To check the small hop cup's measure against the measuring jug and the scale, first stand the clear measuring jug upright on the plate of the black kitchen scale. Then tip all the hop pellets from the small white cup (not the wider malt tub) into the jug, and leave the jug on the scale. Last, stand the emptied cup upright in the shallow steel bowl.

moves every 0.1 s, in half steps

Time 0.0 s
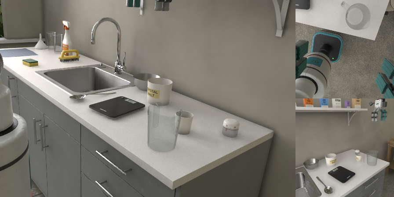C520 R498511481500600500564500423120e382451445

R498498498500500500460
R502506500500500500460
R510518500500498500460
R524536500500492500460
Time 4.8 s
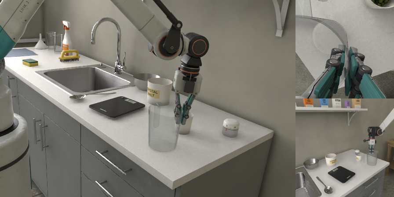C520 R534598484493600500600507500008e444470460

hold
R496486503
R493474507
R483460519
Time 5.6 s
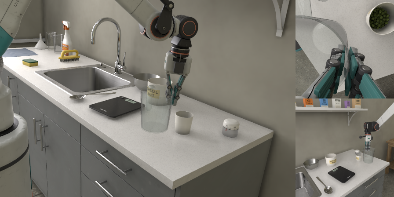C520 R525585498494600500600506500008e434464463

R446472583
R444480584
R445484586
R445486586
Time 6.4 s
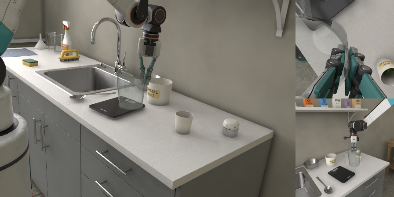C520 R501581538494600499600506500008e423462473

R446502583502498500500
R446508583
R448510581
R456514570
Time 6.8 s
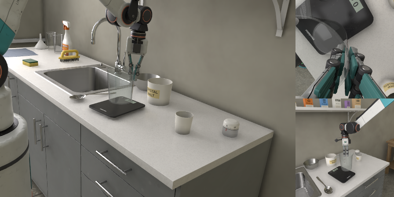C520 R490583556495600499600505500008e421464481

R466518554
R479518532
R488514514
R494506503
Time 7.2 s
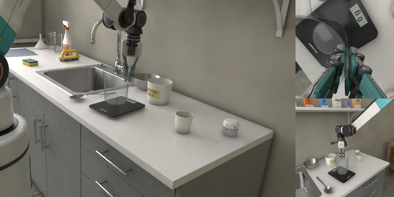C520 R485588563494600500600506500008e421466486

hold
R500496498500500502500
hold
R502498498
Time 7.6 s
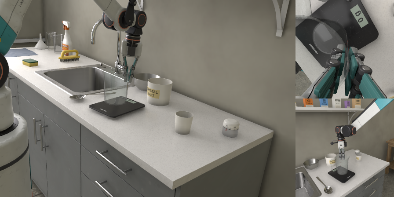C520 R485588564494600500600506500008e421466487

R501506496
R503514493
R501518494500500502500
R499518496
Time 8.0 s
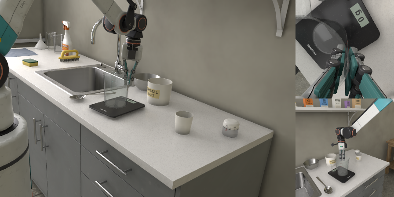C520 R486592563493600500600507500008e423467488

R499514496
R499508496500500500532
R499502496
hold
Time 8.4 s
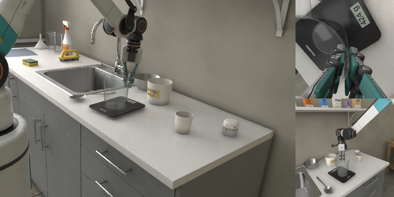C520 R486594563493600500600507500012e424468489

hold
hold
hold
hold
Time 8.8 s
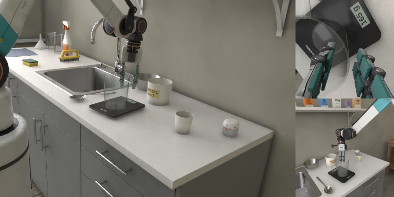C520 R486594563493600500600507500040e424468489

hold
hold
hold
R501498496
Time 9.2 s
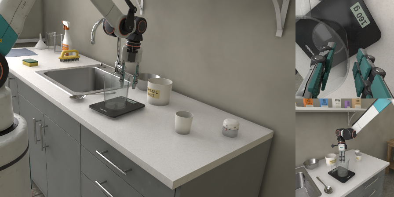C520 R486594563493600500600507500040e424468489

R503498495
R501496496
hold
hold
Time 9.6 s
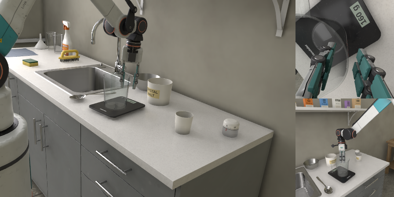C520 R486594563493600500600507500040e424468489

R502484498
R502468498
R503446495
R509430493498500500500
